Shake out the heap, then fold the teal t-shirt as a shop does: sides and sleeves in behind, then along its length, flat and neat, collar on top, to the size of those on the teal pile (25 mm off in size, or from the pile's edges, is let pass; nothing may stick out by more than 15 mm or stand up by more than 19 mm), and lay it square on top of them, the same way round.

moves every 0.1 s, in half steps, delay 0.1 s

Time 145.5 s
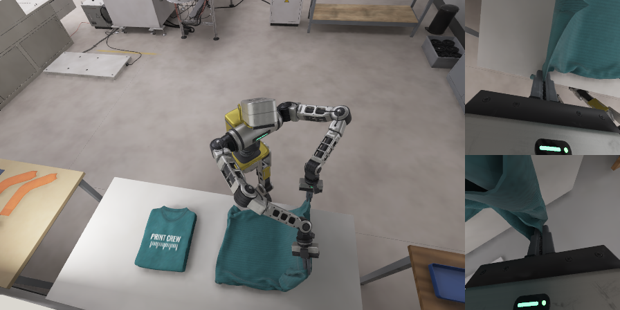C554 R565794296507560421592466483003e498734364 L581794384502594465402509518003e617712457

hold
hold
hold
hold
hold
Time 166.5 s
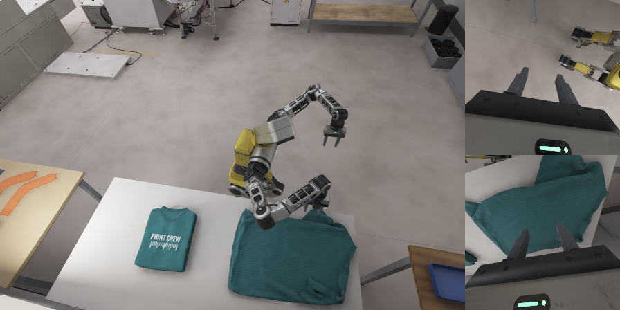C554 R580785365497598482598500481055e518746344 L625784468497598483402500518055e610748545

B500500519
R501500503 L501500503 B500500537
B500500550
B500500552
B500500544
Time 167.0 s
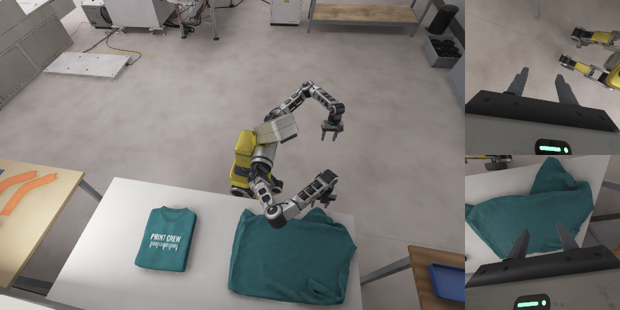C554 R591785373499598482600500493055e530746344 L624784480499598483400500507055e602748553

B500500527
B502500509
R499500497 L499500497 B511500499
B525500498
B538500500
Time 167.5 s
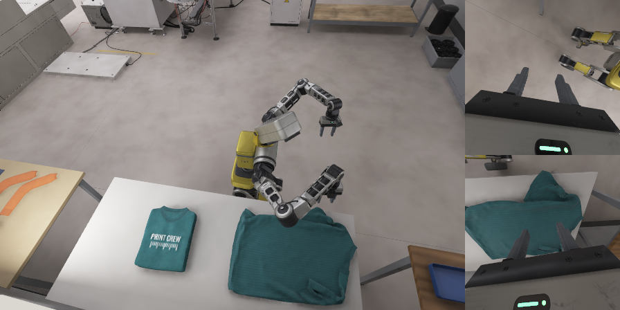C554 R601784377500598482600500499055e545746345 L627784486500598482400500500055e599748559

B549500500
B557500500
B561500500
B562500500
B560500500
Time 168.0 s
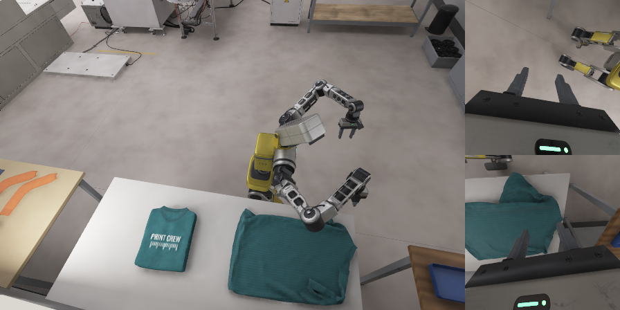C554 R632785371500598482600500499055e575746339 L658784481500598482400500500055e629748554

B555500500
B547500500
B536500500
B523500500
B510500499
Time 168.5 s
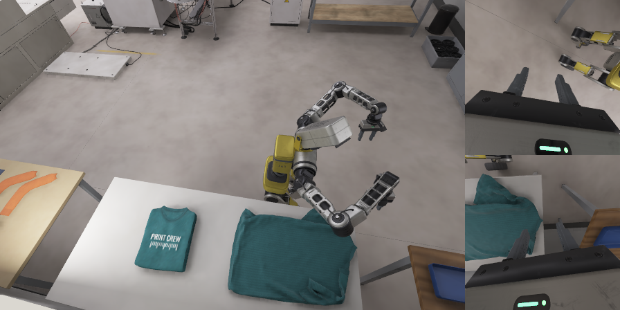C554 R654785367500598482600500499055e596746335 L680785476499598483400500500055e649748550

B501500497
B499500491
B500500484
B500500477
L501500498 B500500471
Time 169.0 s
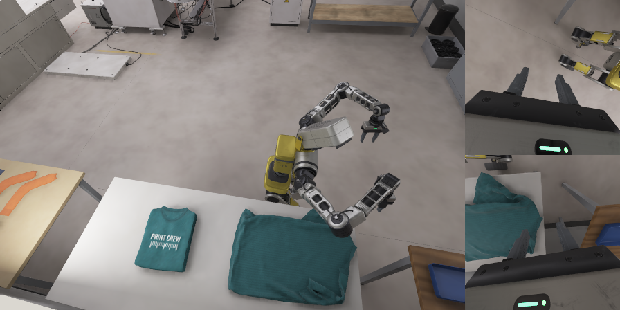C554 R652785364499598482600500496055e595746334 L682784472499598482400500504055e654748547

R498500499 B501500465
R498500499 B501500459
B500500452
R498500499 L498500499 B500500447
B500500442
